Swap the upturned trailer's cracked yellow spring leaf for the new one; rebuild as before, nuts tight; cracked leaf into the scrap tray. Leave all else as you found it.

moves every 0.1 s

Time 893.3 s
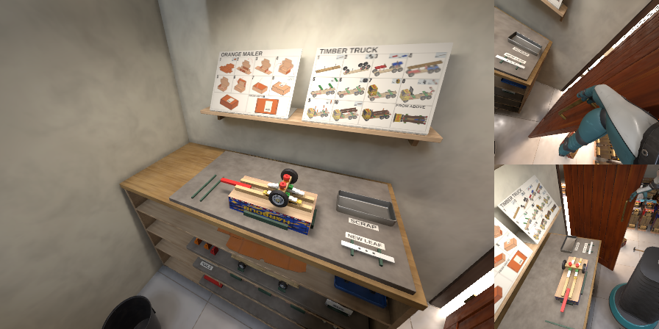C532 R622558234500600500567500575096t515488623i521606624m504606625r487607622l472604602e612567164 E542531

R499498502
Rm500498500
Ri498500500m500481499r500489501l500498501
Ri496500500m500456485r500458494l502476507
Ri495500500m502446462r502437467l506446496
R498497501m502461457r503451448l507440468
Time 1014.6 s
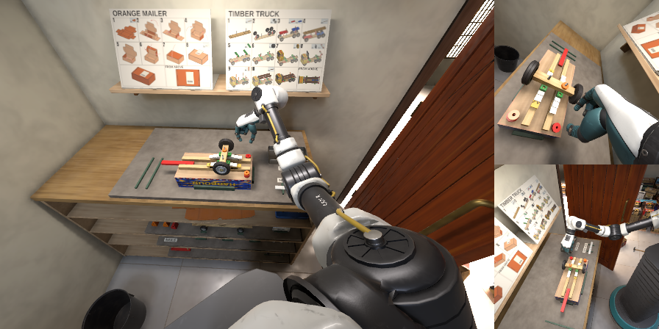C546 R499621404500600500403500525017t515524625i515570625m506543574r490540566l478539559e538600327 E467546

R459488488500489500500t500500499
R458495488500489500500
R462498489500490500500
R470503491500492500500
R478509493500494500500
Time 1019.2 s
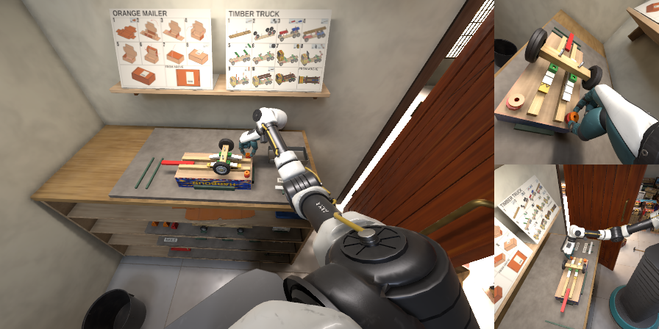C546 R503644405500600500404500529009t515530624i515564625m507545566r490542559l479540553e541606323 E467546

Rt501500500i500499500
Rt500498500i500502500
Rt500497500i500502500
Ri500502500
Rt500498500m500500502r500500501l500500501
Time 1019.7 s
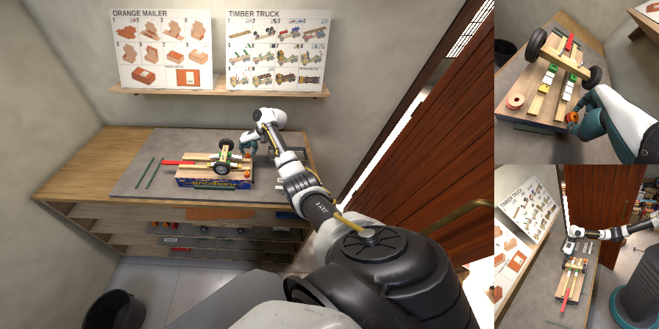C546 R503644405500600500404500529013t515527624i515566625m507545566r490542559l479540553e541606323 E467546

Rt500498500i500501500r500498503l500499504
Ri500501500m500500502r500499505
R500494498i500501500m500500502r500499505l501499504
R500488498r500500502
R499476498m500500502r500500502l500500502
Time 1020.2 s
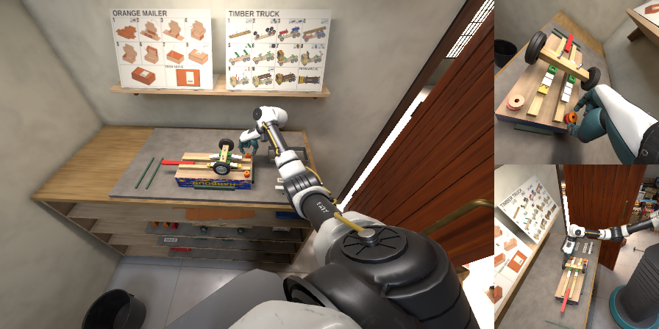C546 R503641405500600500404500529015t515526624i515568625m507544569r490540565l479539558e542606323 E467546

R499465498m500500502l500500501
R498457498
R496455496501499500500m499500502
R488459492503497499500t500496500i500503500m499500502
R478468487505494499500m500500502
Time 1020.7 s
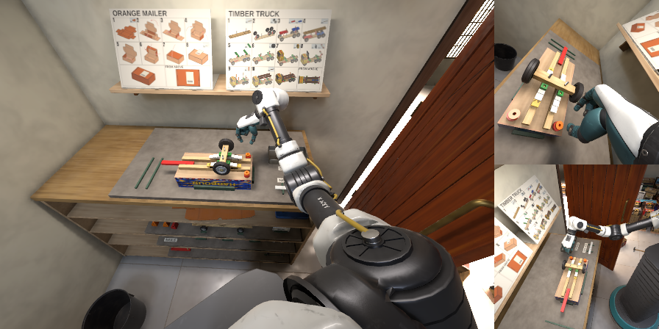C546 R500622403501600503404500527018t515524624i515570625m506544572r490540566l478539559e541602326 E467546

R467479481507491499500m500500502
R460490478508489498500
R458497477509489498500
R461499478508489498500
R469504482507491499500
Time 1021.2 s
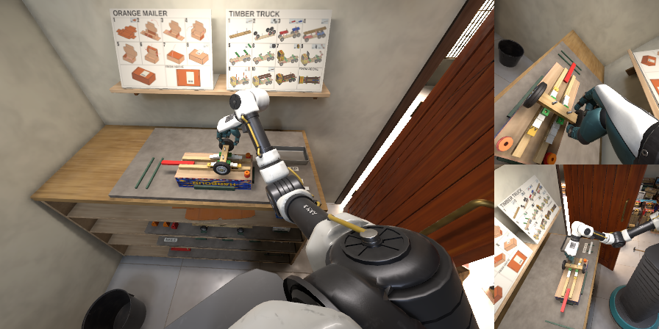C546 R482619394502599517400500509020t515522624i515571625m506544574r490540566l478539559e530607321 E467546

R477512487505494499500
R486522491503496500500
R493526495502498500500
R498525498
R500520498
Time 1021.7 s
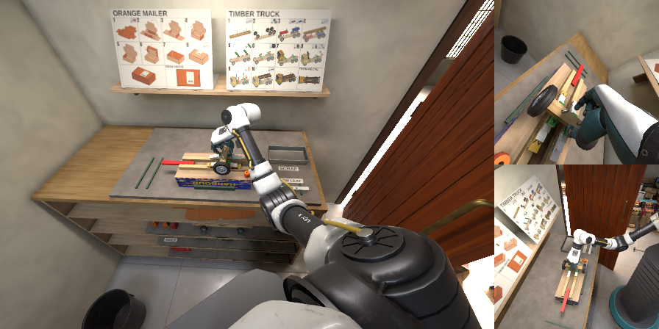C546 R477629392501598521400500505020t515522624i515571625m506544574r490540566l478539559e525613315 E467546

R500513498t500505500i500496500
R499507498
R499503499t500505500i500495500
Rt500501500i500495500
Rt500499500i500495500
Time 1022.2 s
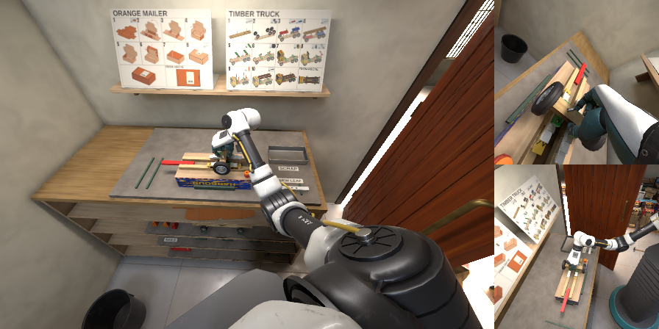C546 R477634392501598521400500505014t515526624i515565626m506544574r490540566l478539559e526614314 E467546

Rt500502499i500498499
Rt501510498i501492497m500499498r500500498l500500499
Rt502518496i502485495m500500497r500500497l501500497
Rt502519494i503483494m500500497r500500497
Rt502519494i503482494m500500497r500500497l501501497
Rm500500497r500500497
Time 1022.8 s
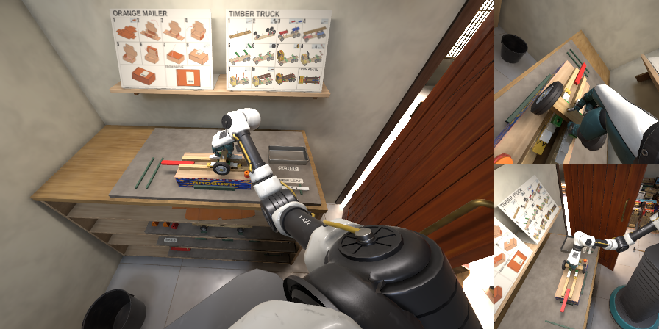C546 R477634392501598521400500505010t515528624i516564625m506544570r490540562l479539556e526614314 E467546

R499496498t501518495m500500497r500500497l500501498
R499490498m500500497r500500497l500500498
R499483499
R499473499m500500497r500501497l500501498
R499466498
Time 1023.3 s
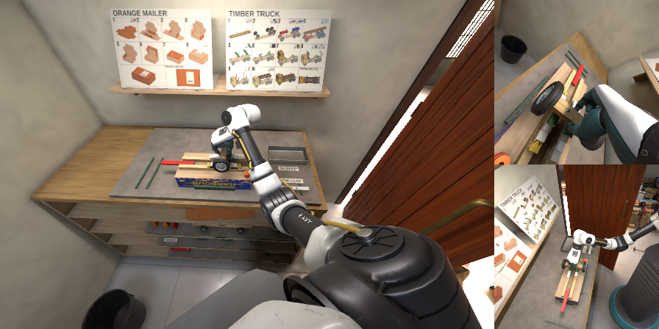C546 R477630392501598521400500505011t515528624i516563625m506544566r490540559l479540553e525613315 E467546

R495465498
R489469499500500499500t502519494m500501498r500501499l500501499
R479479499500500497500
R469488500500500496500
R457495500500500495500r499501499
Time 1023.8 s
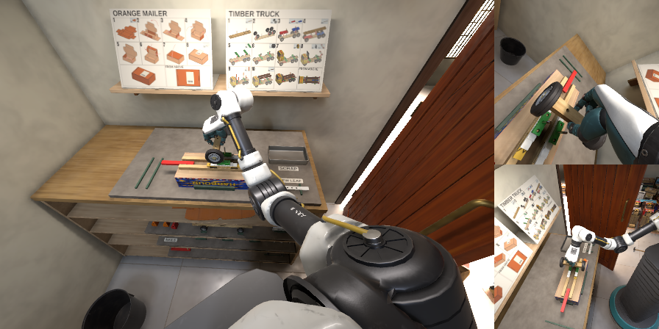C546 R471617392503598521400502505011t515528624i516563625m506545563r490542556l478542551e515606319 E467546

R449497501501500495500
R449499501501500494500
R454502500501500495500
R463512500501501496500
R473523500501501497500
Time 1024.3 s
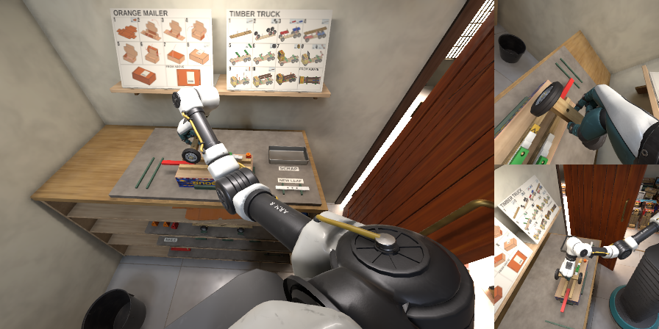C546 R448619393512597521401511505011t515528624i516564625m506545563r489543556l478542551e496595317 E467546

R485533500
R494538499
R499537498
R500530498
R500520498
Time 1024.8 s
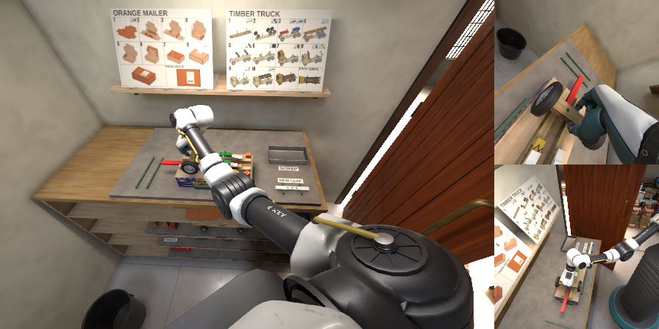C546 R444636393514597521401513506011t515528624i516564625m506545563r489543556l478542551e495597314 E467546

R500512498
R500505499
hold
hold
hold
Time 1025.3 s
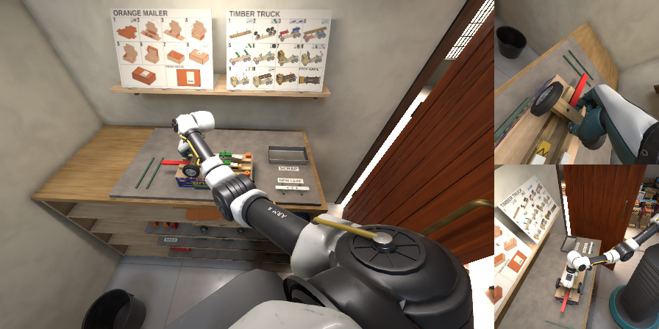C546 R444640393514597522401513506011t515528624i516564625m506545563r489543556l478542551e495598314 E467546

Rt502514496i501487496
Rt500505499i500495499
Rt500499500i500501500
Rt500497500i501503500
Rt500497500i501503500
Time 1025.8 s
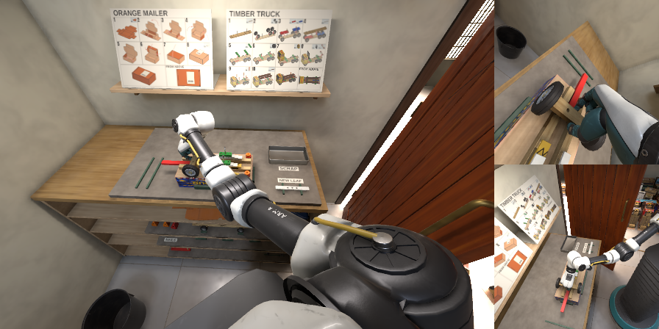C546 R444640394514597522401513506015t515526624i516566625m506545563r489543556l478542551e495598314 E467546

hold
Rt500498500i500501500m500499502r500499502l500499501
Ri499501500m500499506r500499504l501498503
R500497498i499502500l501498506
R500491498i499502500m500500506r500499506l500500504
R500483498m500500506l500500503
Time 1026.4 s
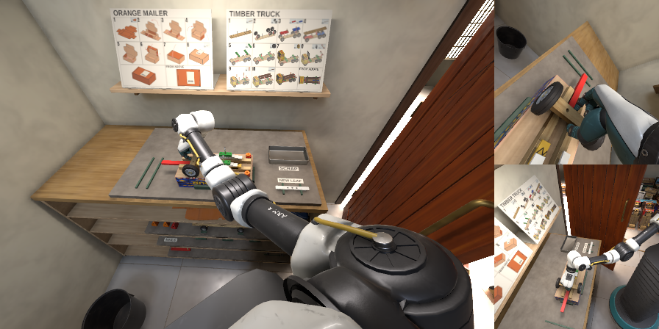C546 R444639393514597522401513506018t515524624i516570625m506544569r490541561l478540556e495598314 E467546

R499470498m500499504r500499505
R500460498500501500500m500500503l501499503
R505456498499506501500t500504499i500496499m500500501r500500501l501499502
R511460497498514503500t500503500i499497500r500500501
R519472495497524506500t500503500i500497500r501500500
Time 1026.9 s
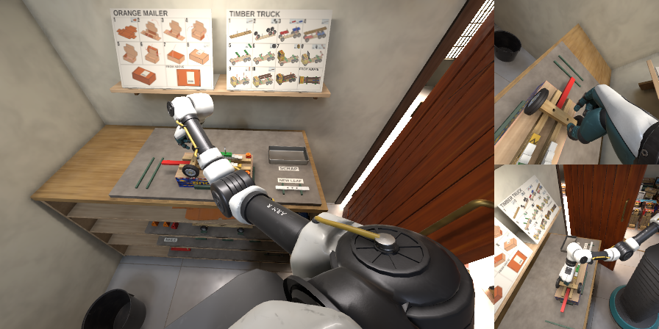C546 R446622393514597520402511514014t515526624i515568625m506543574r490540566l479539559e495596315 E467546

R524486494496533508500t501506499i501494499m500500498r500501498l500500498
R530495493496539509500t500500501i500499500m500500501r500501500l501500500
R532497493495542509500t500503499i500496499m500500499r500500499l501500500
R534498492495544510500t499497501i499503501m500500501r500499501l500500501
R534499492495546510500
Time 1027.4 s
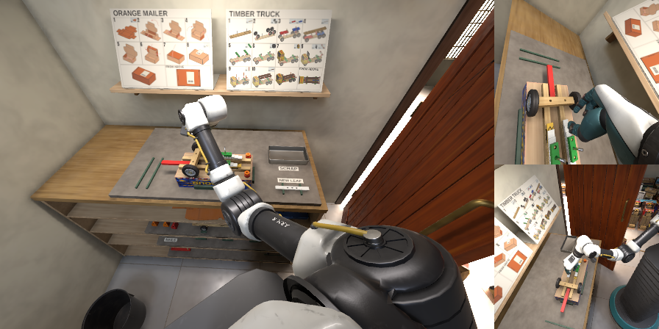C546 R460619390506600505429500571010t515529624i515564625m507543573r490540565l479539559e501609308 E467546

R534499491495545510500t500497501r500500501l500500501
R533499491495544510500
R530500492495539508500
R525503494496533507500
R517514496497523505500
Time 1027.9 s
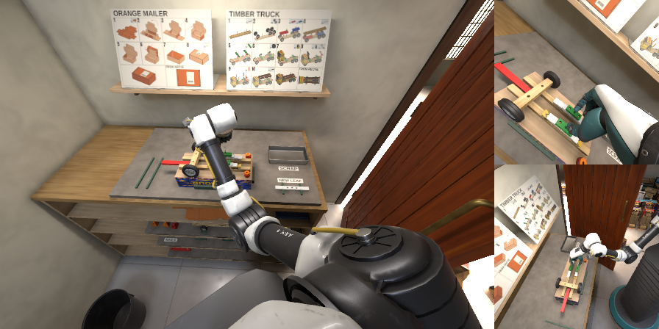C546 R475619387490600499491501600014t515526625i515567626m507543574r490540566l479539560e505617302 E467546

R510525497498514503500
R504533497
R501532498500502500500
R500525498
R499518498t500506500i500495500
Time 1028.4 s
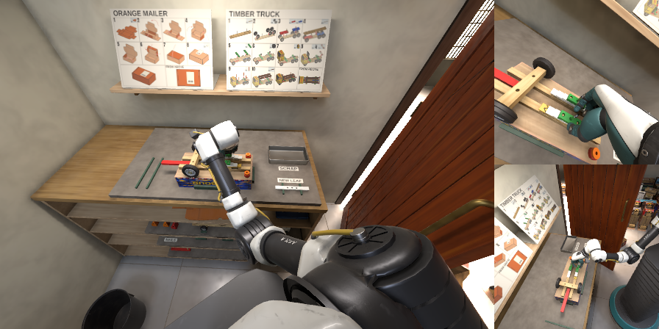C546 R478633386487599498504502600014t515526625i515567626m507543574r490540566l479539560e509622297 E467546

R499510498
R499505499t500506500i501494500
R500501499
Rt500504499i500495499r500500499l500500499
Rt501509497i501491497m500500497r500500497l500500498
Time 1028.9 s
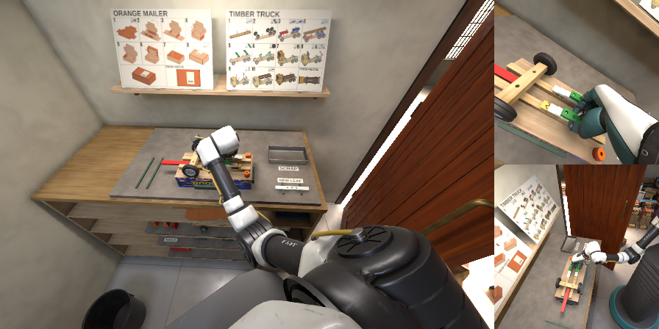C546 R478637386487599498504502600006t515532625i515562626m507543574r490540566l479539560e510623295 E467546

Rt501511496i502489496l501500497
Rm500500497r500500497
Rt501512497i502489497m500500497r500500497l501501497
Rm500500497r500500497
Rm500500497r500500497l500500498
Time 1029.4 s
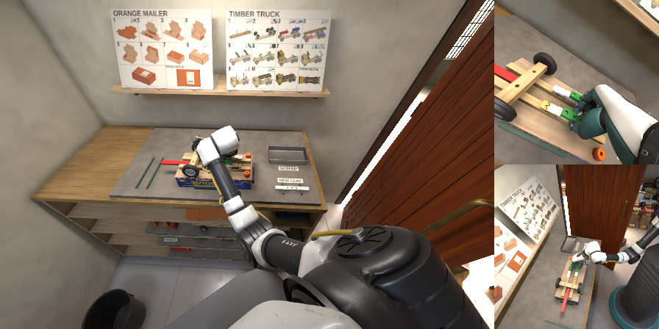C546 R478637386487599498504502600004t515533624i516561626m507543569r490540561l479540555e510623295 E467546

Rm500500497r500500497l500500498
R499495499
R499488499m500500497r500501498l500501498
R499478499
R500470498
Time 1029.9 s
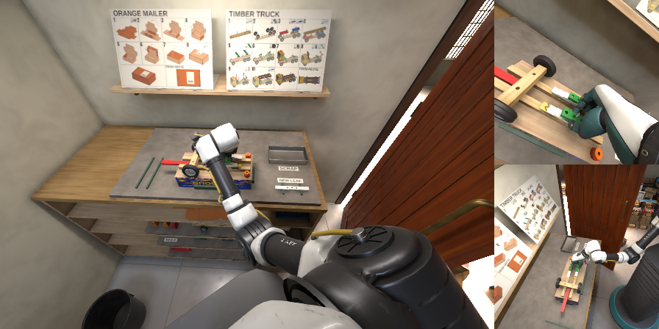C546 R477634386487599498504502600004t515533624i516561626m507544565r491541558l479540552e509622297 E467546

R500464499m500501498r499501498l500501499
R501464499
R507468500
R515476500t502512496m500501500r500502499
R526485502
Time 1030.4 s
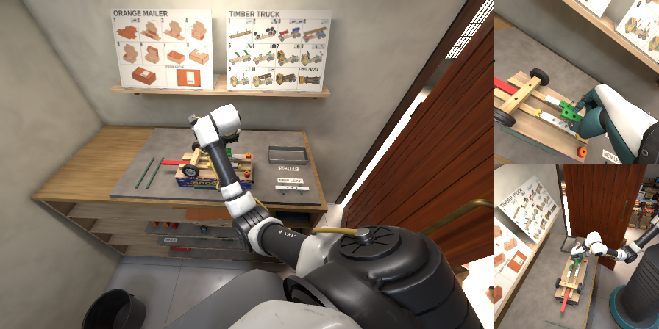C546 R480619386487599498504502600005t515533624i516561626m507545563r490542556l478541551e508618303 E467546

R536492503
R545497504500499501500
R552498505501499501500
R555499506501500501500
R556501506501500501500
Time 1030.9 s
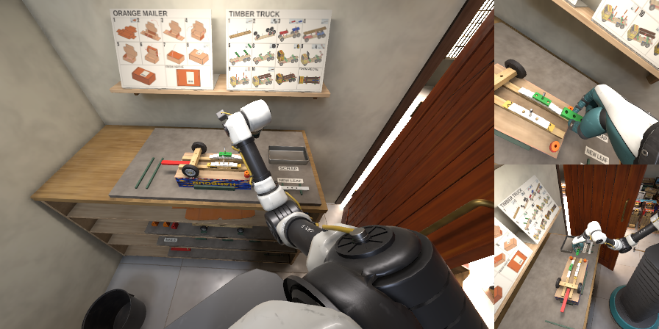C546 R502617389486599499504501600005t516533624i516561626m507545563r490543556l478541551e533620309 E467546

R553508506
R548519505
R538532503501500501500
R526544501
R513550500
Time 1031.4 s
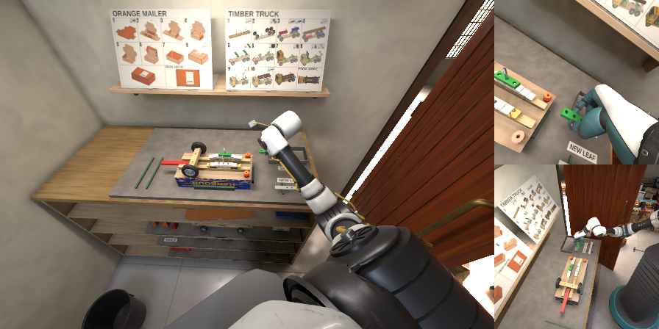C546 R523629392485599500503500600005t516533624i516561626m507545563r490543556l478541551e566617304 E467546

R504555500
R499555500
R499554499
R499546499
R500536498
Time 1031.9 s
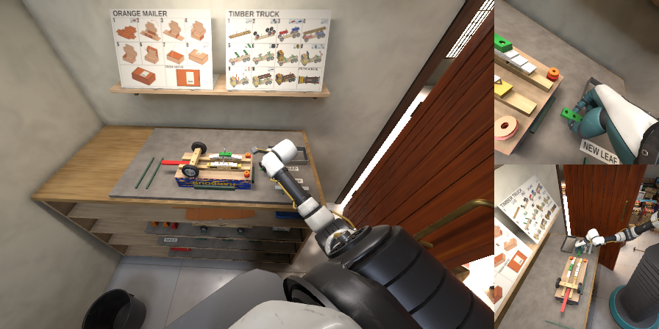C546 R525656392485599500503501600005t516533624i516561626m507545563r490543556l478541551e563624295 E467546

R499524499
R499516499
R499509499
hold
hold
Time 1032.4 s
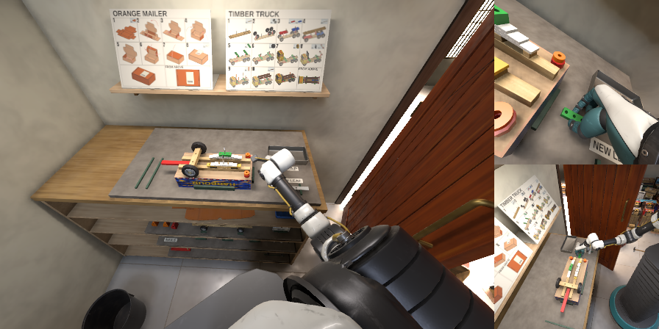C546 R525665392485599500503500600005t516533624i516561626m507545563r490543556l478541551e561626293 E467546

hold
hold
hold
R499498500
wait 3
Rt501505499i501494498
Rt500501500i500499500
Rt500498500i500502500
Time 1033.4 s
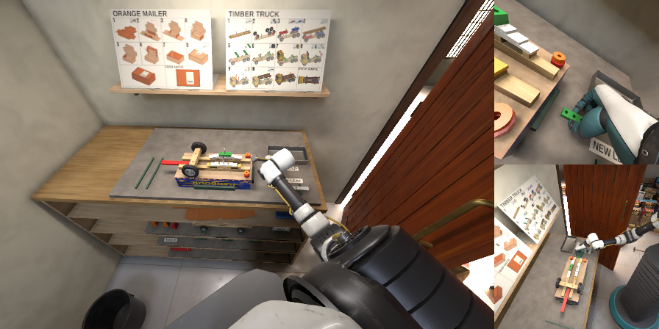C546 R525664393485599500503500600006t516532624i516562626m507545563r490543556l478541551e560626293 E467546

Rt500496500i500504500
Rt500496500i500504500
Rm500500501r500499501l500500501
Ri499501500m500499505r500498504
Rm500498507r500499503l501498505
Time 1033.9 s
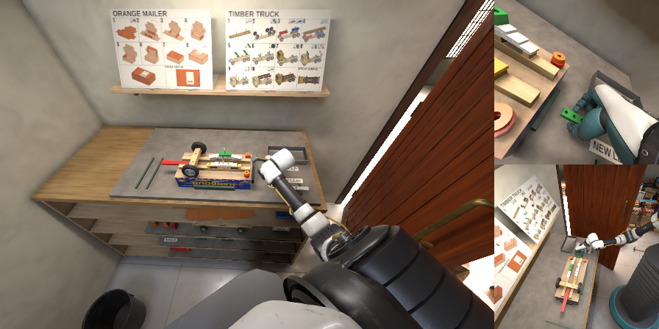C546 R525664393485599500503500600012t516528624i516566626m507545565r490542557l478541552e560626293 E467546

Rt499499500m500498508r500499506l500499503
Rm499500505l501498504
R499494499m499500502l501498503
R499487499m500500502r500500502l501499503
R500475500m500500502r500500502
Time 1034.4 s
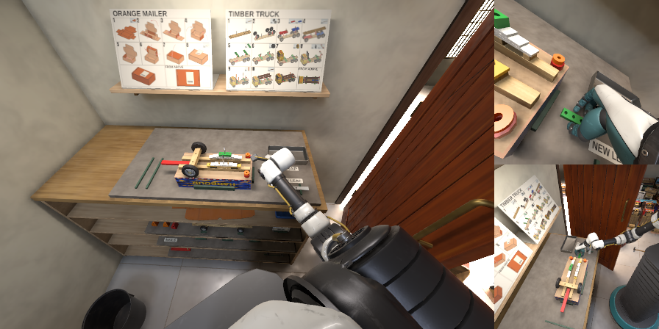C546 R525663393485599500503500600012t515527624i515566626m506543572r490541564l479538558e561626293 E467546

R500462500r500500502
R499451499l500500501
R499443499r500499501
R497440499
R494439498
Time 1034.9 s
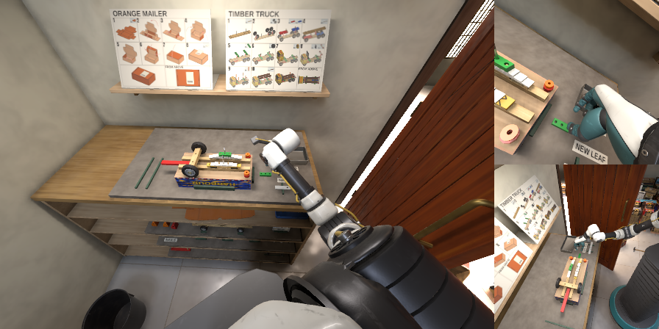C546 R524640393485599501504500600012t515527624i515566626m506543574r490540566l479539559e566620300 E467546

R484445497t500499500i500501500
R470451495501500499500
R455465493
R446479492501500499500
R441491491501501499500
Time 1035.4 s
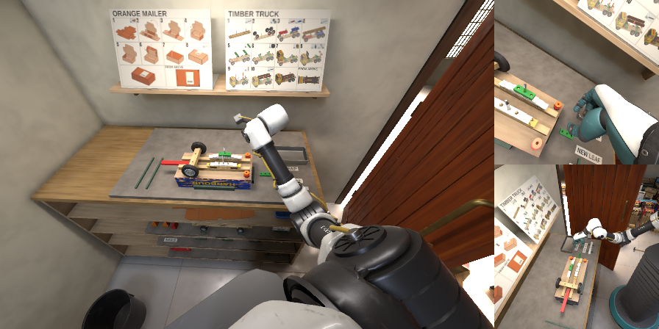C546 R512620391485599502504499600014t515526625i515567626m506543574r490540566l479539559e543621308 E467546

R440496491502501498500
R443498491502501498500
R448498491502500499500
R458502492502500499500
R467509494
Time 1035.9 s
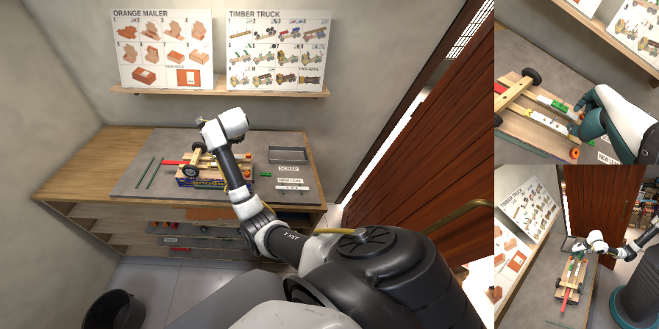C546 R483619387488599505505496600014t515526625i515567626m506543574r490540566l479539559e510620300 E467546

R479520496
R489530497
R497535498
R500533498
R500527498
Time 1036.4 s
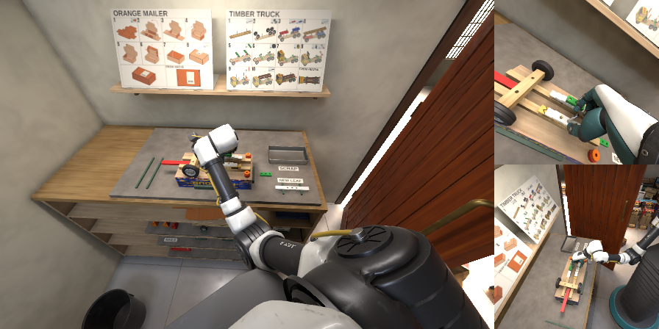C546 R477632386488599505505496600014t515526625i515567626m506543574r490540566l479539559e509624293 E467546

R500520498501501500500
R499512499
R499506499
R499500499
hold
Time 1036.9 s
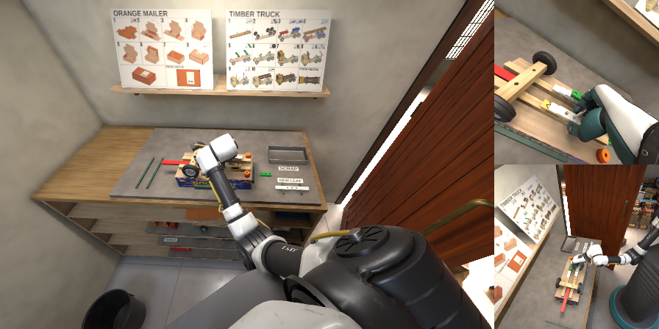C546 R477640386488599506506495600014t515526625i515567626m506543574r490540566l479539559e510625291 E467546

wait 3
R500498498
hold
hold
R500498498t500506500i500493500
hold
Rt500505500i500492500
Rt500503500i500497499
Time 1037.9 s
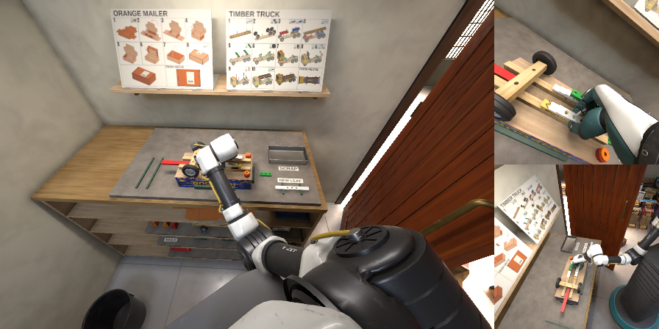C546 R478640386488599506506495600006t515531625i515562626m506543574r490540566l479539559e510625291 E467546

Rt501505499i501493498m500500499r500500499
Rt501506498m500500497r500500497l500501498
Rt500507498i501493498l501500497
R500494499t500507498i501493498m500500497r500500497l501500497
R500488499m500500497r500500497l501500498
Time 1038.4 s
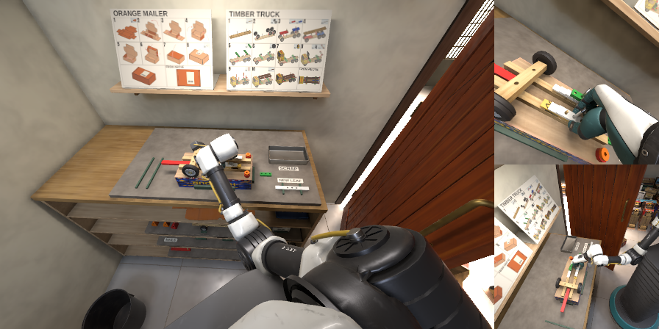C546 R478640386488599506506495600005t515531625i516560626m506544571r490540563l479539557e510625291 E467546

R500478499m500500497l500501498
R499470498
R499464498500499500500m500500498r500501499l500501499
R500462498
R504466500500494500500
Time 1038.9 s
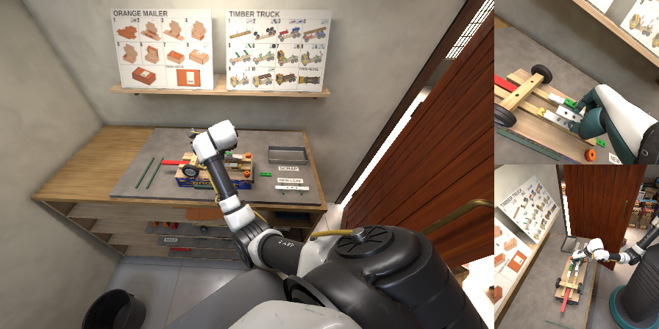C546 R478626386488599506505495600005t515531624i516560626m506544568r490541560l479540554e507622296 E467546

R509473501500485500500m500500499r499501499
R515484502500474500500
R520492503500465500500
R523497504500460500500
R524498504500459500500
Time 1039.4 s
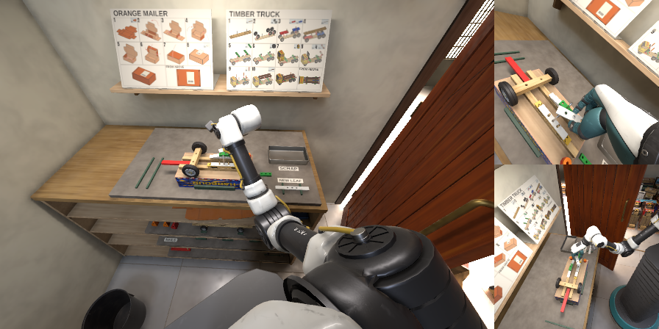C546 R484619387487599501467495594005t515531624i516560626m506544567r490541560l479540554e525620307 E467546

R524498504500458500500
R524498503500456501500
R524498504500455501500
R524499504500456501500
R522505504500460501500
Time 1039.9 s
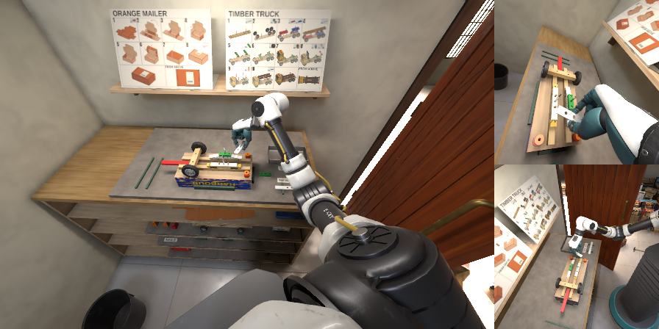C546 R497619390491599492409495541005t515531624i516560626m506544567r490541560l479540554e549608320 E467546

R519518503500466501500
R513532501500475500500
R506541500500487500500
R502542498
R501537498
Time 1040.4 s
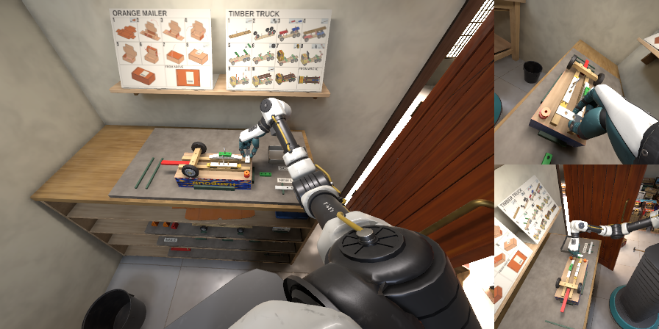C546 R503635391494599488400495506005t515531624i516560626m506544567r490541560l479540554e548605322 E467546

R500528498501500500500
R500518499
R499510499
R499504498
hold
